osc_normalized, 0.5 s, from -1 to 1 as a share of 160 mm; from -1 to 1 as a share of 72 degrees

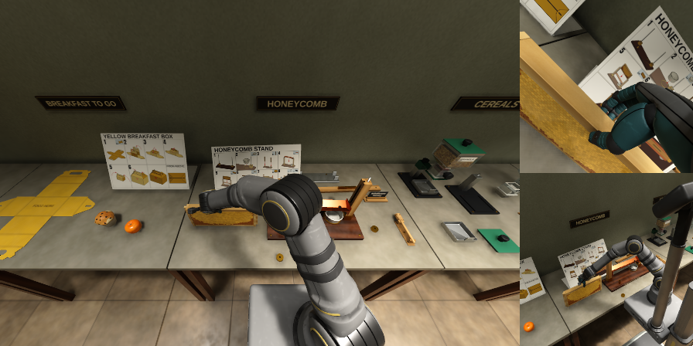R 462 321 139, 0 0 -100, 100 0 0, 22, tips 13 23 104, 20 57 105, 5 58 105. Base. Head 0 45. Camera 22 161 784, 71 0 -71, 0 -100 0

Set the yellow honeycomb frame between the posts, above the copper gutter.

[-0.006, -0.025, 0.497, 0.000, 0.000, 0.000, 0.83, -0.001, -0.006, 0.002, 0.002, 0.004, 0.007, 0.000, 0.000, 0.000, 0.000, 0.000, 0.000, 0.000, 0.000]
